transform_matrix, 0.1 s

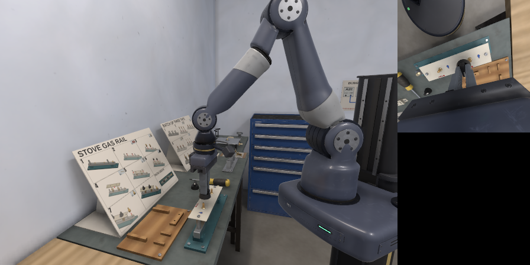R 405 -148 137, 1 0 -100, 69 73 0, 11. Base. Camera 631 390 438, -36 -91 -20, -93 37 -2
matrix: -0.727 0.686 0.006 0.405 0.686 0.727 -0.003 -0.148 -0.007 0.002 -1.000 0.137; gripper: 0.011
base: 0.000 0.000 0.000

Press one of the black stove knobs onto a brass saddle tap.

matrix: -0.757 0.654 0.006 0.415 0.654 0.757 -0.003 -0.134 -0.007 0.002 -1.000 0.133; gripper: 0.000
